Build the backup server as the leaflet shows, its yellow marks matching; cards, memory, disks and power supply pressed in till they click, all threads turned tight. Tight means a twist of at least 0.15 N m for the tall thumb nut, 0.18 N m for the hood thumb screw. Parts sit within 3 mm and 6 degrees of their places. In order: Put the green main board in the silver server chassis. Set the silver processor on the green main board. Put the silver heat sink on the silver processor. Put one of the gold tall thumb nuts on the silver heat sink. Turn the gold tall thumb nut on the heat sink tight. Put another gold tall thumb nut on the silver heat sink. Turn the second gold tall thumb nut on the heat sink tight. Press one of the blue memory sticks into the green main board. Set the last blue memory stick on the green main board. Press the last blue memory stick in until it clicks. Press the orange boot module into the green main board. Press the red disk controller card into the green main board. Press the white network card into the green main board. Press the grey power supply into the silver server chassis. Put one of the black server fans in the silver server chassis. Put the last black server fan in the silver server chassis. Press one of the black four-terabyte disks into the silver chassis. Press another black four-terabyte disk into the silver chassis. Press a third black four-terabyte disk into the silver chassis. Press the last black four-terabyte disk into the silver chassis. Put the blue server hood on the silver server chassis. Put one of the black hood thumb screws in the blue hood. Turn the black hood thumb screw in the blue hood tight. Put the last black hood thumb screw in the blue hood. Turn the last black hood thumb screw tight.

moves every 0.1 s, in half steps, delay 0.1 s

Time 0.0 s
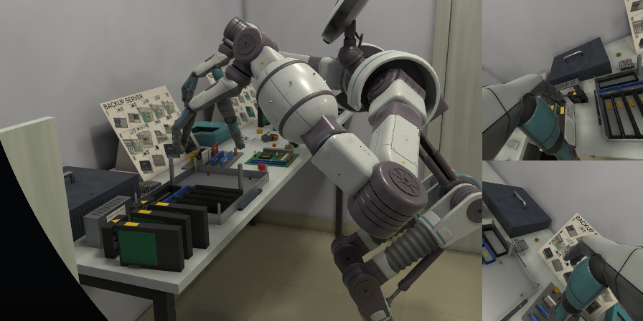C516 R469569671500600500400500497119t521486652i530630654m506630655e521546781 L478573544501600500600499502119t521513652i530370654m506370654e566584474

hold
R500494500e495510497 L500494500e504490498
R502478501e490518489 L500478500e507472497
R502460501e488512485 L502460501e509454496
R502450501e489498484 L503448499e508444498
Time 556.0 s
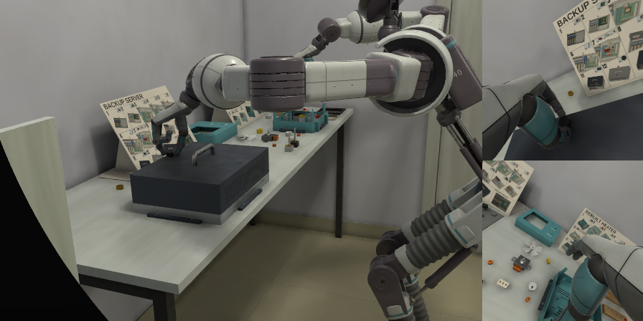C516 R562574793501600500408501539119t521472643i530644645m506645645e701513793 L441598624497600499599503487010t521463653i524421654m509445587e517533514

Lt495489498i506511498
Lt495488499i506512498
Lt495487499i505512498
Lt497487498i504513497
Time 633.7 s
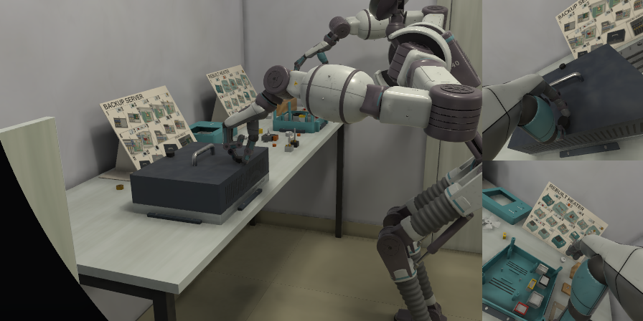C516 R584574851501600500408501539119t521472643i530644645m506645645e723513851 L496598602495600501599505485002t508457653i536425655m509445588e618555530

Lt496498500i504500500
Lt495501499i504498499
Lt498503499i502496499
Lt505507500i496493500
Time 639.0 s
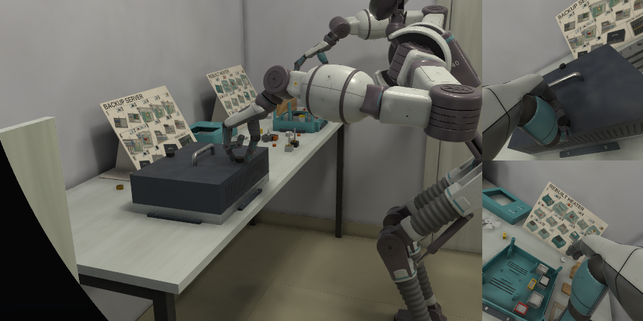C516 R584574851501600500408501539119t521472643i530644645m506645645e723513851 L496598601495600501599505485009t521462653i524420655m509445588e618555530

Lt495488498i506511497
Lt495487498i506512497
Lt496486498i505512497
Lt498486499i503512498
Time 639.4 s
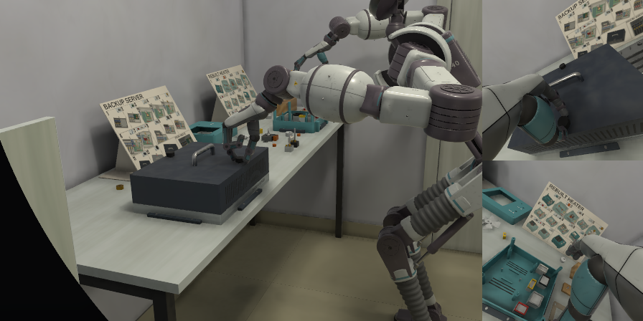C516 R584574851501600500408501539119t521472643i530644645m506645645e723513851 L496598602495600501599505485006t512459653i533422655m509445588e618555530

hold
Lt496498500i503501500
Lt495501500i504498500
Lt497503500i503496500
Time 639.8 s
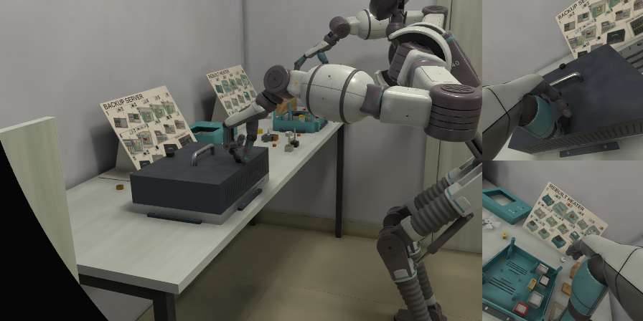C516 R584574851501600500408501539119t521472643i530644645m506645645e723513851 L496598602495600501599505485000t506455653i538427655m509445588e618555530

Lt503506500i498493500
Lt511509500i490491500
Lt516509499i484492500
Lt514505499i486496500
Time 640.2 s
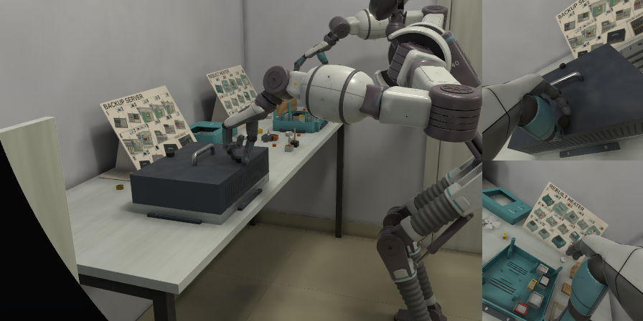C516 R584574851501600500408501539119t521472643i530644645m506645645e723513851 L496598601495600501599505485007t507460653i537420655m509445588e618555530

Lt509499499i492502499
Lt504493499i498508499
Lt502489498i500511498
Lt499490498i501510498
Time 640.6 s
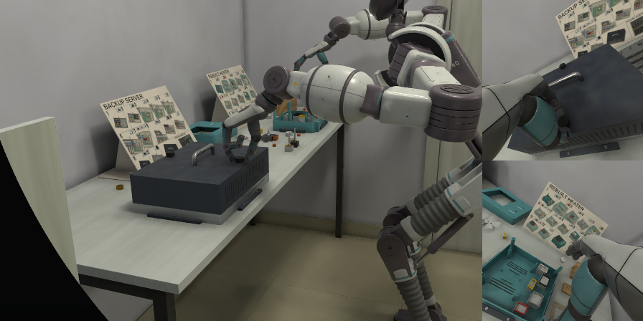C516 R584574851501600500408501539119t521472643i530644645m506645645e723513851 L496598601495600501599505485011t521463652i524418654m509445588e618555530

Lt498491498i502509498
Lt497491498i504509498
Lt496490498i505510498
Lt495489498i506510498
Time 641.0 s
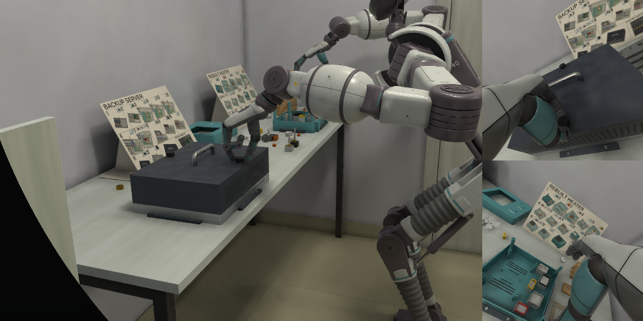C516 R584574851501600500408501539119t521472643i530644645m506645645e723513851 L496598601495600501599505485009t519462653i525420654m509445588e618555530

Lt495487499i506511498
Lt495486499i505512498
Lt497486498i504512497
Lt499487498i501512497
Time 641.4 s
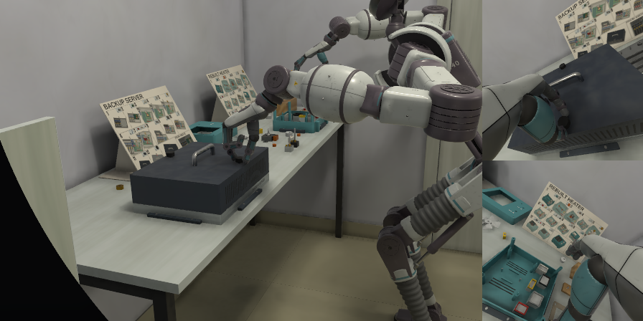C516 R584574851501600500408501539119t521472643i530644645m506645645e723513851 L496598602495600501599505485004t511459653i534423655m509445588e618555530

Lt496497500i503502500
Lt495500500i504499500
Lt496501500i504498500
Lt501504500i500495500
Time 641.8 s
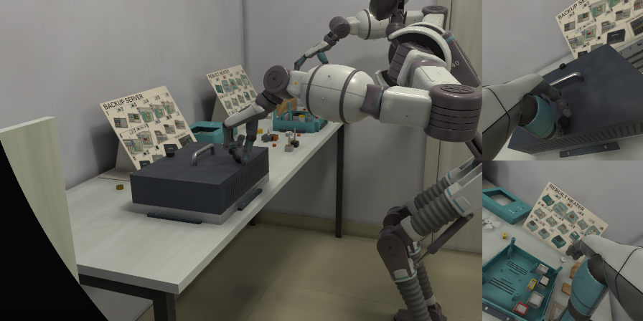C516 R584574851501600500408501539119t521472643i530644645m506645645e723513851 L496598602495600501599505485000t504455653i539426655m509445588e618555530

Lt508508500i493492500
Lt515510500i486491500
Lt516508500i485493500
Lt511502499i490499500
